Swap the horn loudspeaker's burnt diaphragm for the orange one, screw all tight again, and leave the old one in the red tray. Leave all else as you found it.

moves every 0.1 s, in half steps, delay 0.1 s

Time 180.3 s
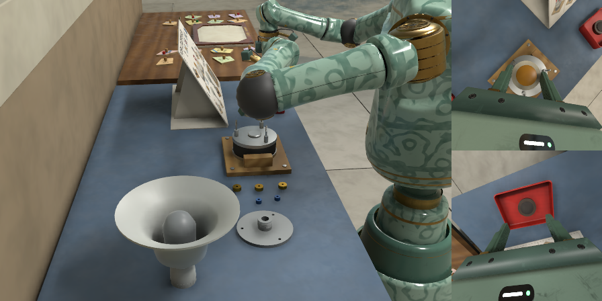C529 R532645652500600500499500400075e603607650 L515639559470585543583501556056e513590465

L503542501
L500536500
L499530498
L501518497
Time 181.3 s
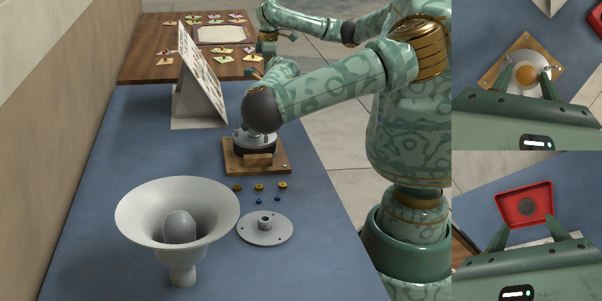C529 R532645652500600500499500400075e603607650 L516649559471585544583500555056e515595465

L503506501
L505514502
L505520502
L501520502
L500520500
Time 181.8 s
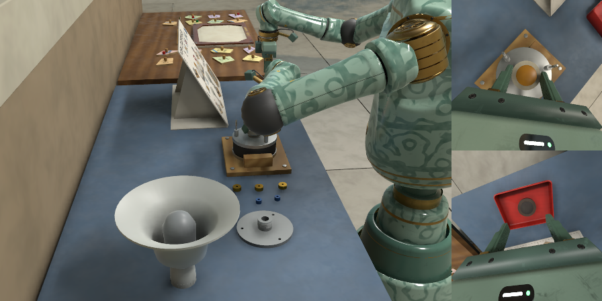C529 R532645652500600500499500400075e603607650 L517652560471585544583500555056e516598465

L499516498
L501510497
L502502499500500500519
L502502499
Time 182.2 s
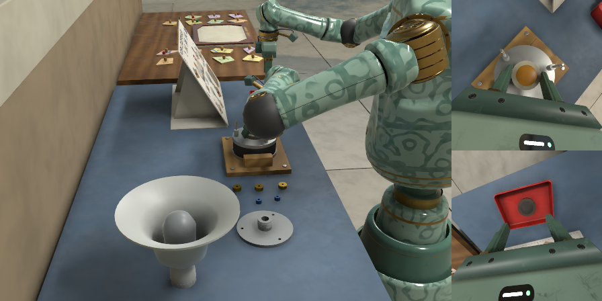C529 R532645652500600500499500400075e603607650 L517655560471585544583500555057e516599465

hold
hold
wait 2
L500484500
L500464500
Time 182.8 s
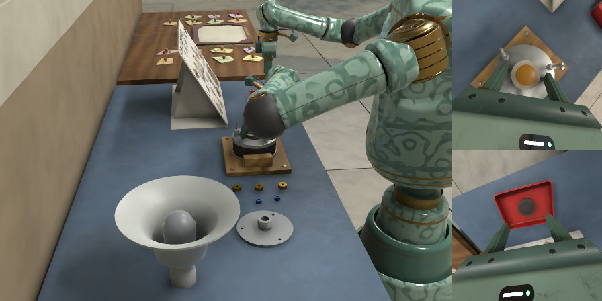C529 R532645652500600500499500400075e603607650 L517654560471585544583500555075e516598465

L500444500
L500434500500496500500
L499432496497474499500
L494438490496446495500
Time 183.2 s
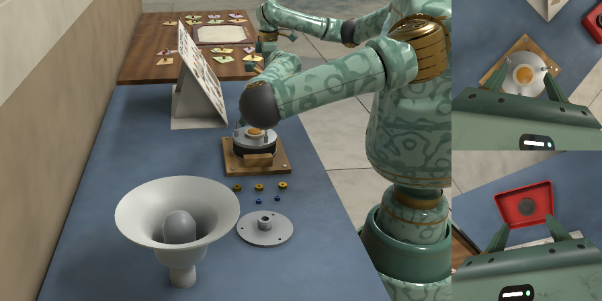C529 R532645652500600500499500400075e603607650 L516642559468585541579500561075e513591467

L479454457494420491500
L463472424491402488500
L458488405491396484500
L460496406495398483500
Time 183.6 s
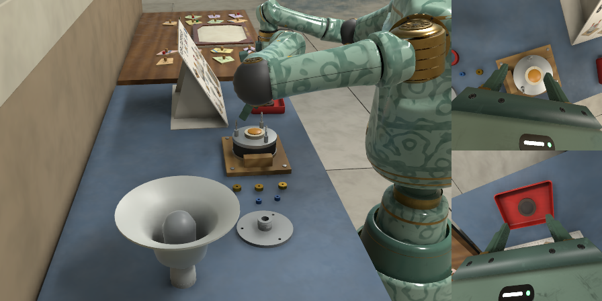C529 R532645652500600500499500400075e603607650 L510635546458590512527499596075e511580470

L464500409499398481500
L464500409501398480500
L466500410504398479500
L468500414508398482500
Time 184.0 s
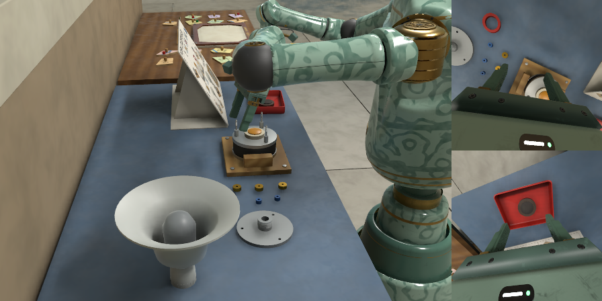C529 R532645652500600500499500400075e603607650 L502635528472595487456499590075e511572463

L467502418511400485500
L466500421514400486500
L466500421517400489500
L465500423517400493500
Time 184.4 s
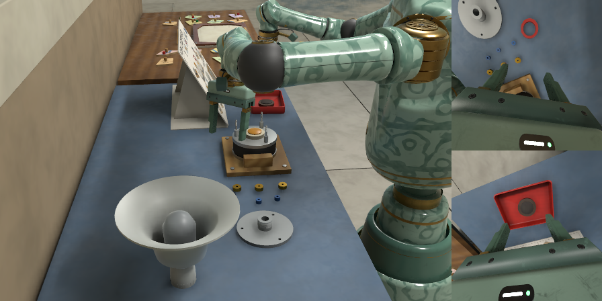C529 R532645652500600500499500400075e603607650 L495635511494599484407500537075e514569449

L467506427516400498500
L468514435517398500500
L472532446514394503500
L477548458510390503500
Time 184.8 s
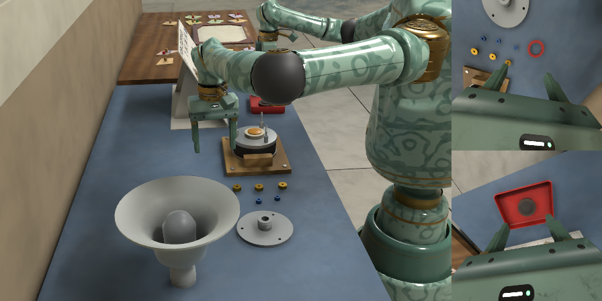C529 R532645652500600500499500400075e603607650 L488639498502600495407500464075e520570437

L483562468506388504500
L486572475504388505500
L491582482501386504500
L494584490501392502500
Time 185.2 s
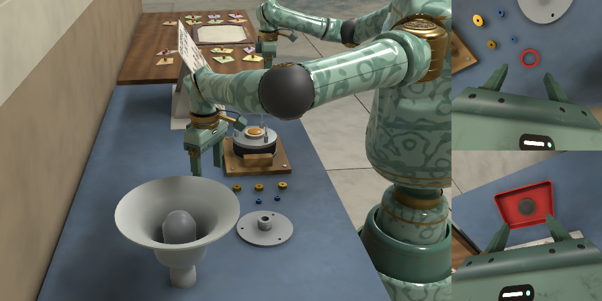C529 R532645652500600500499500400075e603607650 L485654492501600500463500407075e522575434

L499570496501416502500
L499550498501446502500
L502526499501476502500
hold
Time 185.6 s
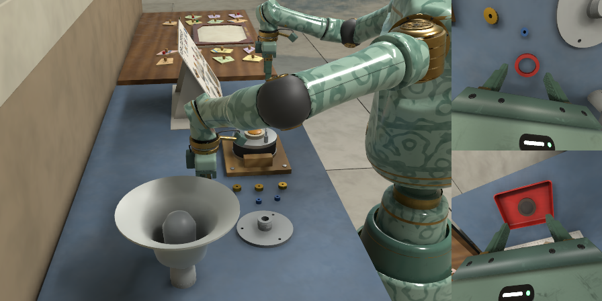C529 R532645652500600500499500400075e603607650 L484665491500600500506500400075e521580436

L502500499500500500500
L500498500
hold
hold
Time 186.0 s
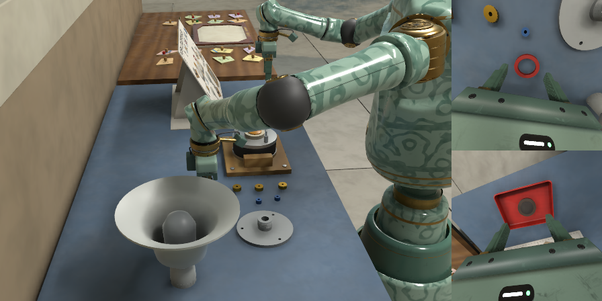C529 R532645652500600500499500400075e603607650 L484665491500600500506500400075e521580436

L500508500
L500518500
L500526500
L499528498
L501526497
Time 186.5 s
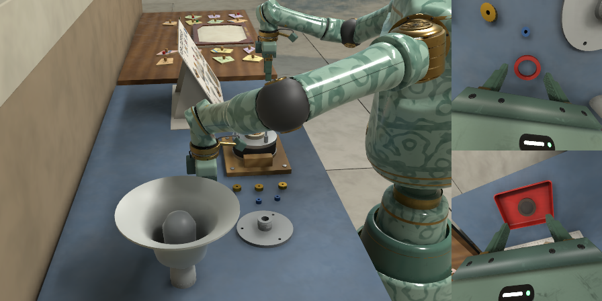C529 R532645652500600500499500400075e603607650 L484670491500600500506500400075e521582437

L500522500
L500512500
hold
hold
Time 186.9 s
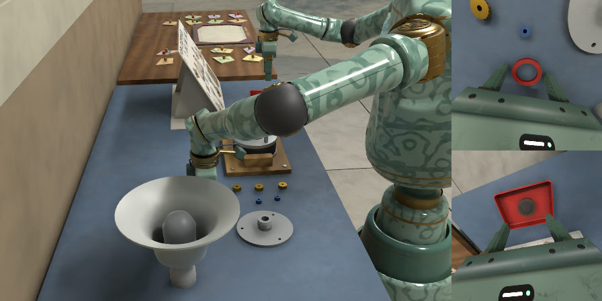C529 R532645652500600500499500400075e603607650 L484674491500600500506500400075e521584438

L502498499500500500479
hold
hold
hold
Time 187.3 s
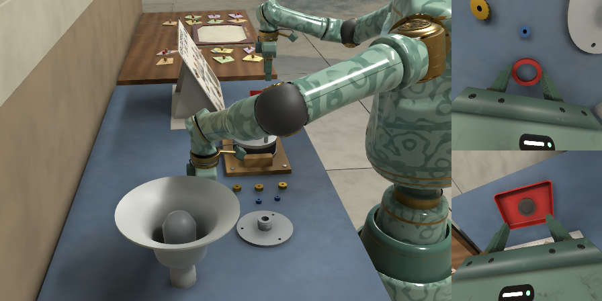C529 R532645652500600500499500400075e603607650 L484673491500600500506500400058e521584438

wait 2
L500482500
L500462500e501474491
L503442501
L503428501
L504404505
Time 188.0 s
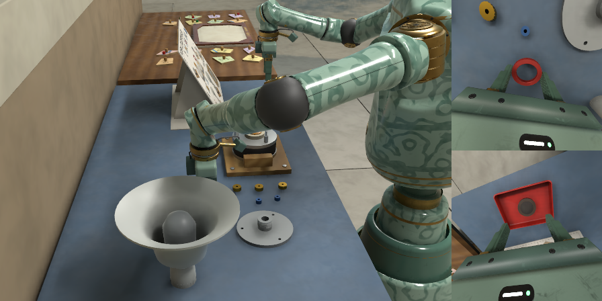C529 R532645652500600500499500400075e603607650 L484665491500600500506500400058e521578435

L508386514
L517382532
L528392554
L539426581
